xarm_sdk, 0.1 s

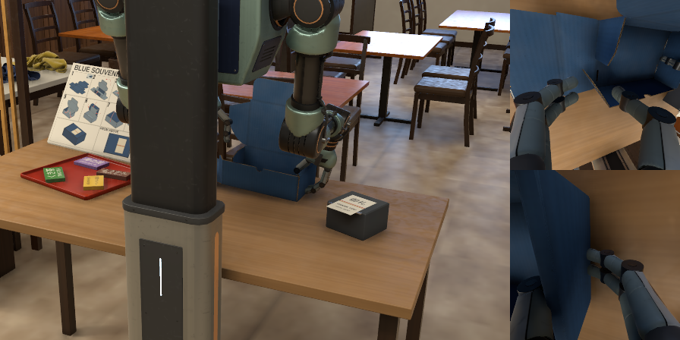R 482 -125 17, 8 27 -96, 4 -96 -27, 3, tips 0 -25 143, 12 -4 144, -12 -5 143. L 471 173 127, -6 -36 -93, 0 -93 36, 45, tips 0 32 145, 12 -30 146, -12 -30 146. Base. Camera -1281 -653 715, 88 35 -33, 38 -92 3
right.set_servo_cartesian([482.2, -125.3, 17.3, -164.2, -4.8, 1.0])
right.set_gripper_position(23)
right.move_thumb(0.0, -24.7, 143.4)
right.move_index(11.5, -3.7, 143.8)
right.move_middle(-11.5, -4.7, 143.1)
left.set_servo_cartesian([471.3, 172.6, 126.6, 158.9, 2.8, -1.4])
left.set_gripper_position(302)
left.move_thumb(0.0, 31.6, 145.4)
left.move_index(11.5, -30.4, 146.4)
left.move_middle(-11.5, -30.0, 146.3)
base.move(0.0, 0.0, 0.0)

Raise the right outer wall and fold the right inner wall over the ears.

right.set_servo_cartesian([479.9, -126.0, 10.3, -166.1, -4.0, 1.2])
right.set_gripper_position(0)
right.move_thumb(0.0, -0.4, 133.2)
right.move_index(11.5, -20.3, 134.1)
right.move_middle(-11.5, -18.9, 134.9)
left.set_servo_cartesian([472.0, 170.2, 114.9, 159.3, 2.4, -1.4])
left.set_gripper_position(301)
left.move_thumb(0.0, 31.3, 145.5)
left.move_index(11.5, -30.9, 146.9)
left.move_middle(-11.5, -30.4, 146.4)
base.move(-0.1, 0.0, 0.0)
